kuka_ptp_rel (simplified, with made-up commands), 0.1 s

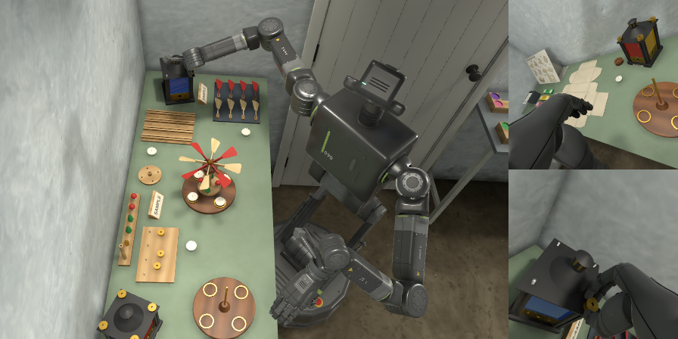R joints 87 116 -103 91 48 -86 110, 76 -779 177, -6 -9 -99, -59 -80 11, 15, tips 13 33 123, 24 60 125, 5 64 125, -10 43 56, -22 42 51. L joints 56 40 -37 116 44 -102 46, 483 203 287, 0 0 -100, -100 0 0, 96, tips 15 12 123, 21 -106 124, 4 -106 125, -13 -107 122, -28 -104 102. Torso joints 361. Base. Camera 939 374 1521, -45 -37 -81, -74 67 10

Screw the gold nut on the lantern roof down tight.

R: GRIP(15.0)
R: SET_index({index_x 0.1, index_y 2.0, index_z 0.0})
R: SET_middle({middle_x 0.0, middle_y 2.1, middle_z 0.1})
